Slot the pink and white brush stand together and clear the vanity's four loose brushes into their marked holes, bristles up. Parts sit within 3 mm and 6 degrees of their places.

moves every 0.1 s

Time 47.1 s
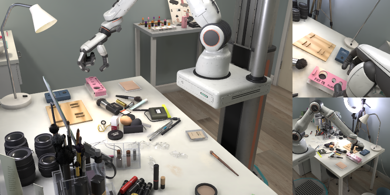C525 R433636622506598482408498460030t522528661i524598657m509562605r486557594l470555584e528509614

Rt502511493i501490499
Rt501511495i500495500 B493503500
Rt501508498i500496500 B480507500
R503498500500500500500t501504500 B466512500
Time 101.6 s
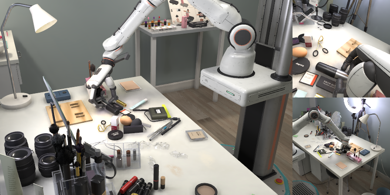C525 R452661575522595479424503435015t524541654i525591656m509562603r486557592l470556583e532528603

R501499500r500500496
R501496500t500504499i500496499m500500495r500500496l501501496
R501494500m500500496r500500496l501501497
R501491500m500500496r500501496l501501497
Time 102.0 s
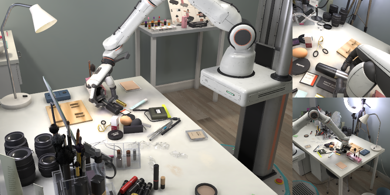C525 R452660575523595478424503435013t524541654i525590656m509562597r486557587l470557578e533527603

R501489500t501504499m500500496r500501496l500501497
R501487500m500500496r500501496l500501497
R501485500m500500496r500501496l500501497
R501486500
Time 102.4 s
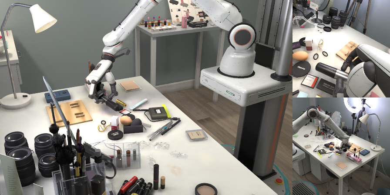C525 R452654575522595479424503435013t525541654i525590656m509562592r486559582l469559574e535525603

R500491500t500505499m500501497r499502498l500501497
R501497500
Rm500502498r499502498
hold
R501497500
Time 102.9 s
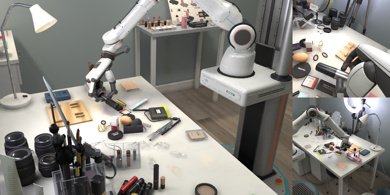C525 R452653575522595478424503435014t524542655i525591656m509564589r485561579l469560572e536524603

R500489502501500503500
R499480504502499507500
R497475508505497514500
R496476511507495519500
